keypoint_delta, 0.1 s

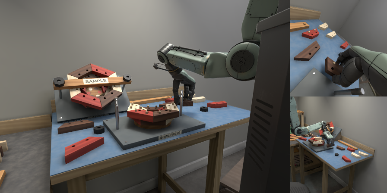R 189 201 810, 0 100 0, 84 0 54, 38, tips 19 27 149, 31 84 150, 9 85 150, -13 49 71. Base. Camera 281, 0 22 98, 100 1 0

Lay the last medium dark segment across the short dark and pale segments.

R469481490520500501482500500t504541485i497478493m499479492r500500498 B500500500
